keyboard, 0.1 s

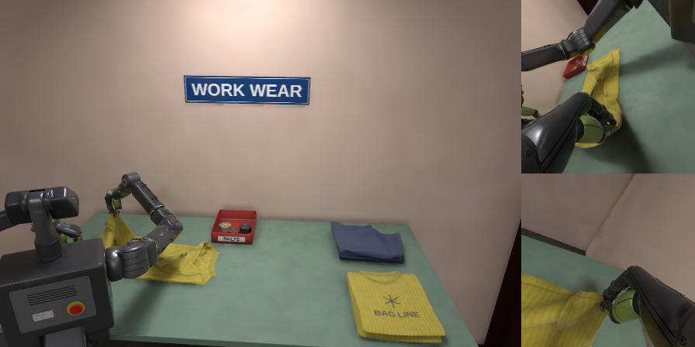R -676 833 1558, -9 100 2, -87 -9 48, 0, tips 14 36 124, 21 50 125, 6 49 125, -13 47 122, -28 49 109. L -725 837 1249, -4 100 0, -94 -4 -35, 0, tips 14 -44 124, 23 -53 126, 4 -52 126, -13 -47 122, -27 -49 109. Base. Camera 994, 0 37 93, 100 0 0

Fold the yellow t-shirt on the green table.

R> a8 f6 w1 L> a8 f7 s1 l1
